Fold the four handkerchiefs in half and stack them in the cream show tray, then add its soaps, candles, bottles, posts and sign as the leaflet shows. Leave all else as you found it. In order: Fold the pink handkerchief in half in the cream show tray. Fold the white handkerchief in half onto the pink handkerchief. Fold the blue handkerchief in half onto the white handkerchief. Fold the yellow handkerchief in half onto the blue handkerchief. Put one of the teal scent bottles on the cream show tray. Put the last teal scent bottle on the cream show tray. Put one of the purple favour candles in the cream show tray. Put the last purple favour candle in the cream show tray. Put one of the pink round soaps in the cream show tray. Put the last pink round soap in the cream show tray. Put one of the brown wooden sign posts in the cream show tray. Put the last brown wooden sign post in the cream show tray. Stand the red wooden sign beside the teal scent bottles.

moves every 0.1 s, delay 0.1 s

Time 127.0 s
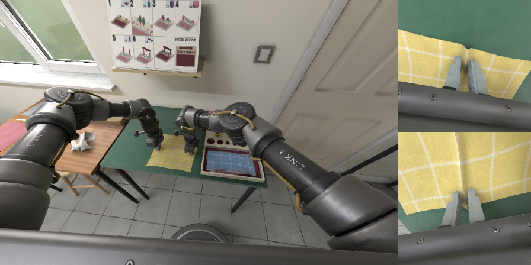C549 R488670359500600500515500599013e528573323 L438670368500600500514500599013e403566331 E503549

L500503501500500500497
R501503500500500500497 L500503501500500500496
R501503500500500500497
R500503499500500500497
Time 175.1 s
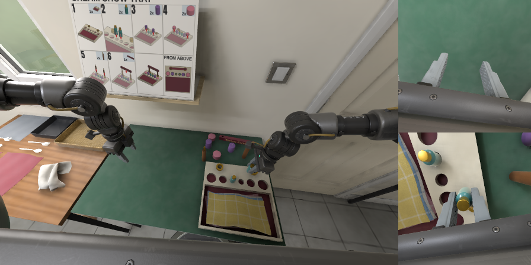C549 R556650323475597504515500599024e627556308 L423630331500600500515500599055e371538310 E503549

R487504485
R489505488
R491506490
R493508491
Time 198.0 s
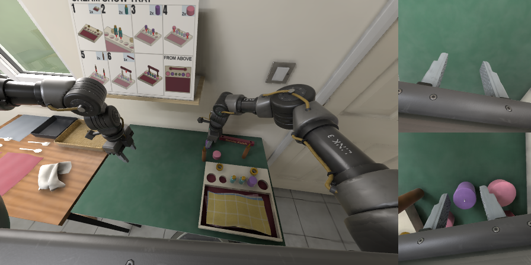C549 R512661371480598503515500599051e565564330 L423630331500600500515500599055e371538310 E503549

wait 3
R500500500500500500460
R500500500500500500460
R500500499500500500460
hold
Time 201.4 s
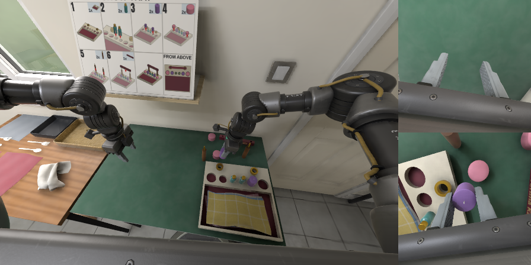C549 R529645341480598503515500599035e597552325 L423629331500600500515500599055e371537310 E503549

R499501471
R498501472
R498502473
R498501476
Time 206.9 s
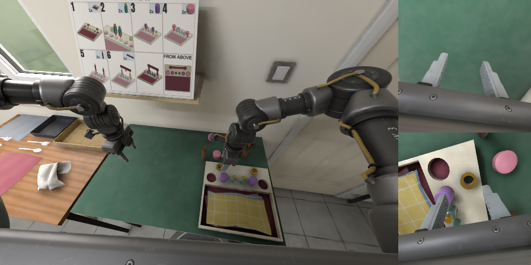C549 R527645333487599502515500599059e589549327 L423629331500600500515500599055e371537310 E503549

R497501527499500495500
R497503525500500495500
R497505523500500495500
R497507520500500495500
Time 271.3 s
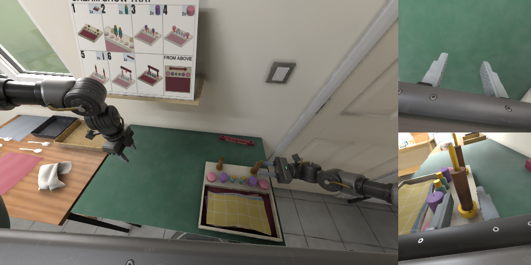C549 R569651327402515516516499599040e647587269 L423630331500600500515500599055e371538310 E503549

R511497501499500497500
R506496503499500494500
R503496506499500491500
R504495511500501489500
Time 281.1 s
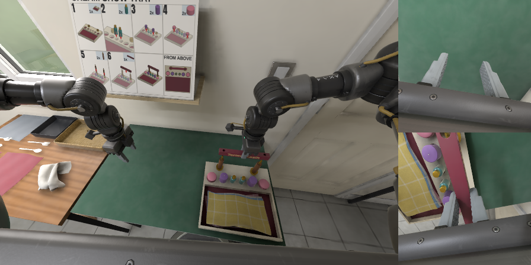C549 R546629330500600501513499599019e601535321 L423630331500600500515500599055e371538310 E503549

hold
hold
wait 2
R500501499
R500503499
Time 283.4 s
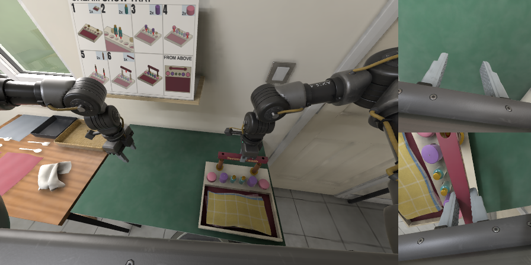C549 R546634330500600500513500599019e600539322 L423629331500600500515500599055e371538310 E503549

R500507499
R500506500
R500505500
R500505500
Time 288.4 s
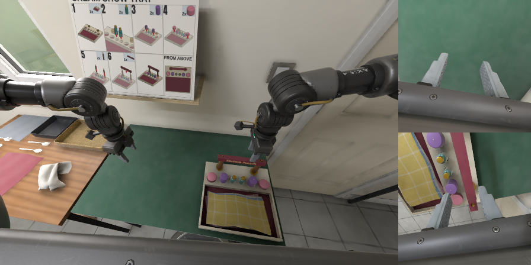C549 R556620325500600501513499599045e613528313 L423630331500600500515500599055e371538310 E503549

R528495488e524492480
R528496488
R527497487
R527497487500500500503
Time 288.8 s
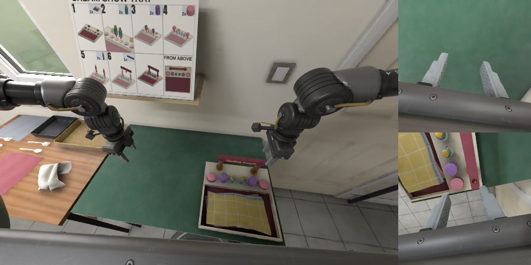C549 R567618321500600500513500599049e621526306 L423630331500600500515500599055e371538310 E503549

R527498488
R526499488
R525499489
R523499489e517497478
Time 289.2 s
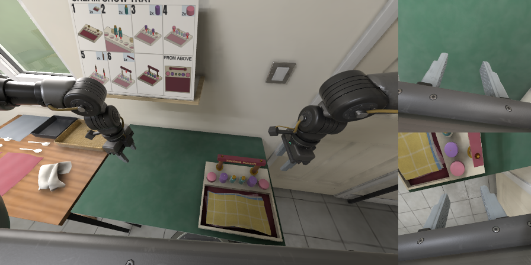C549 R578618316500600500513500599052e632528296 L423630331500600500515500599055e371538310 E503549

R521499490e514496479
R519499491500500499503
R515500493
R512500495500500500500
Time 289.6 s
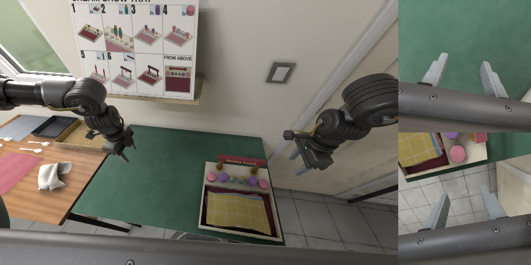C549 R587617312500600500513500599054e639528287 L423630331500600500515500599055e371538310 E503549

R507500497
hold
hold
hold
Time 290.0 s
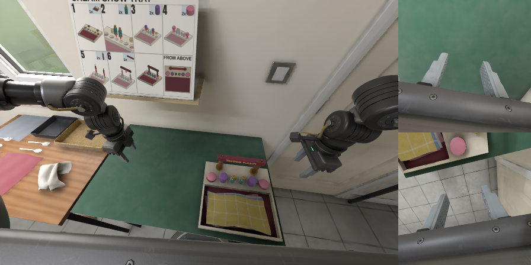C549 R591617310500600500513500599055e642529284 L423629331500600500515500599055e371538310 E503549

hold
hold
hold
hold
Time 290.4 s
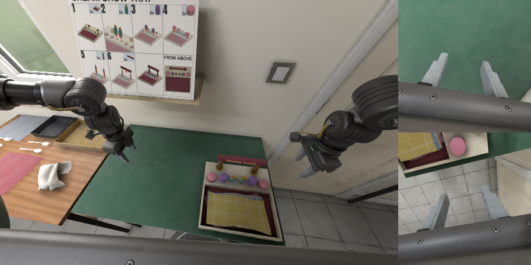C549 R591617310500600500513500599055e642529284 L423630331500600500515500599055e371538310 E503549

hold
hold
hold
hold
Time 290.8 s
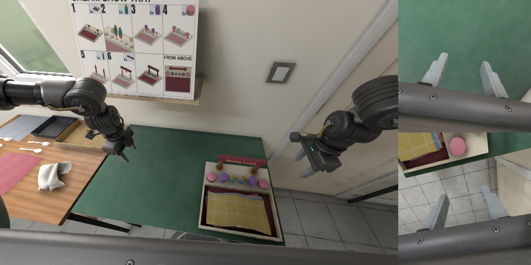C549 R591617310500600500513500599055e642529284 L423630331500600500515500599055e371538310 E503549

hold
hold
hold
hold
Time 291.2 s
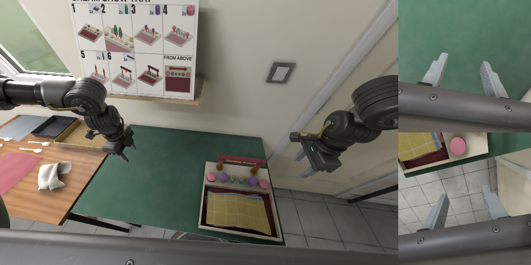C549 R591617310500600500513500599055e642529284 L423630331500600500515500599055e371538310 E503549

done
